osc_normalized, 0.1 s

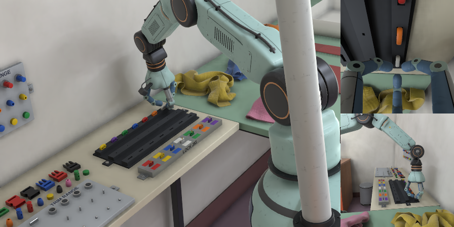R 466 -469 24, -6 -20 -98, 72 -69 10, 20, tips 0 -18 133, 16 9 133, -16 9 132. Base. Camera -176 1067 855, 34 -82 -46, -94 -34 -7

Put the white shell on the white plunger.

[-0.003, 0.000, -0.011, 0.000, 0.000, 0.000, 0.71, 0.000, 0.000, 0.000, 0.000, 0.000, 0.000, 0.000, 0.000, 0.000, 0.000, 0.000, 0.000]
